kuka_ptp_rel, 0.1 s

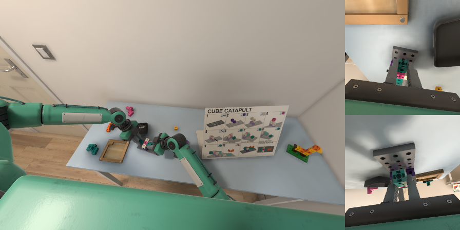R joints 8 -1 -42 100 33 -65 144, 443 175 823, 18 75 -64, -97 23 0, 19. L joints 79 58 -115 109 97 -47 -60, 458 240 828, -13 -39 -91, 98 -22 -4, 20. Torso joints 700. Base. Head 6 50. Camera 131 11 1486, 64 7 -77, 11 -99 0

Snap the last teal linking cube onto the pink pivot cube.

R: GRIP(0.0)
L: PTP_REL {A1 -0.02, A2 -0.13, A3 0.02, A4 0.00, A5 -0.07, A6 0.02, A7 0.16}
L: GRIP(19.0)
